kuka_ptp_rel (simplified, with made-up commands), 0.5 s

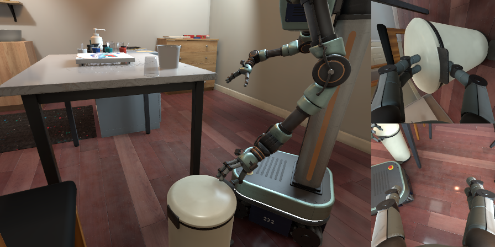R joints -16 46 90 96 -65 0, 399 -327 608, 26 69 -67, 94 -33 3, 126, tips 0 -75 146, 12 74 147, -12 74 147. L joints -32 2 61 -103 -39 147, 175 399 374, 52 62 -59, -35 -48 -81, 49, tips 0 34 145, 12 -32 147, -12 -32 146. Torso joints 542. Camera -26 1046 896, 47 -79 -39, -86 -52 2

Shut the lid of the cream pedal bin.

L: PTP_REL {A1 1.52, A2 -0.12, A3 -2.79, A4 -1.30, A5 -0.50, A6 1.19}
L: GRIP(48.1)
